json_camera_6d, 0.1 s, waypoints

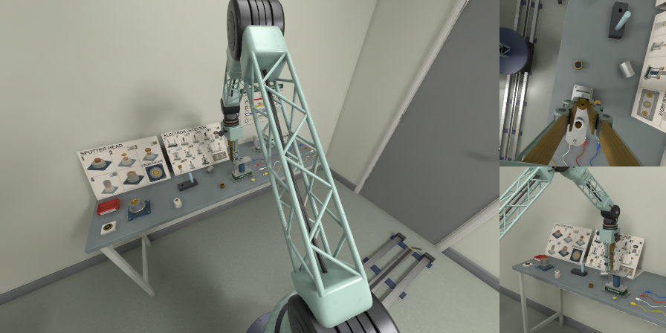R -103 -50 1075, 0 79 61, -54 -52 67, 25. Base. Camera 776, 0 -80 -61
{"arm": {"position": [-0.103, -0.050, 1.075], "rotation": [-0.844, 0.331, -0.421, -0.536, -0.517, 0.668], "gripper": 0.025}, "base": [0.000, 0.000, 0.000]}

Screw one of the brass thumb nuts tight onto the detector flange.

{"arm": {"position": [-0.103, -0.050, 1.073], "rotation": [-0.937, 0.210, -0.278, -0.349, -0.572, 0.743], "gripper": 0.000}, "base": [0.000, 0.000, 0.000]}
